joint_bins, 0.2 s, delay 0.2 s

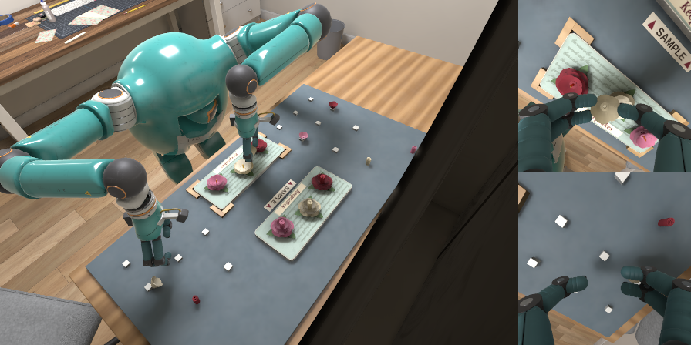R joints 125 90 -77 101 103 -96 77, 525 -337 67, 7 -3 -100, 79 -61 7, 40, tips 0 -29 129, 12 28 131, -12 28 130. L joints 146 46 -86 102 -62 87 40, 432 -5 73, -3 2 -100, 71 -70 -3, 27, tips 0 24 130, 12 -17 130, -12 -23 130. Torso joints 320. Base. Camera 947 -353 715, -52 37 -77, 65 76 -7

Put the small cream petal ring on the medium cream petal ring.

126 127 127 116 124 125 144 81 128 128 128 128 128 128 128 128 128 128 121 128 123 127 127 128 50 128 128 128 128 128 128 128 128 128 128 128 128 128
